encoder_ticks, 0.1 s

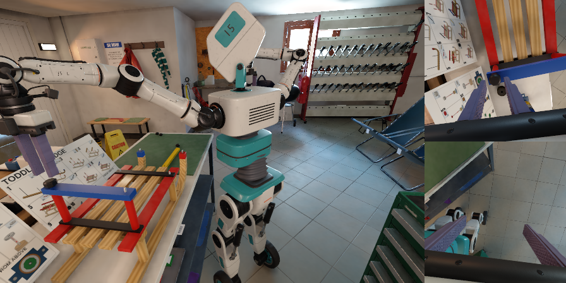R joints -2 131 33 111 -42 97 -143, 320 -301 366, 0 0 -100, 0 -100 0, 128. L joints 155 49 61 46 -135 -97 -159, 38 771 336, 0 1 -100, -76 -65 0, 40. Torso joints 390. Base. Camera -606 665 602, 74 -53 -40, -60 -80 -4
2021,3536,2421,3307,1576,3150,421,128,3811,2605,2739,2573,516,941,240,40,390,0,0,2048

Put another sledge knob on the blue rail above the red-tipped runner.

2020,3537,2422,3306,1576,3151,421,128,3849,2614,2701,2501,517,890,265,40,389,0,0,2048
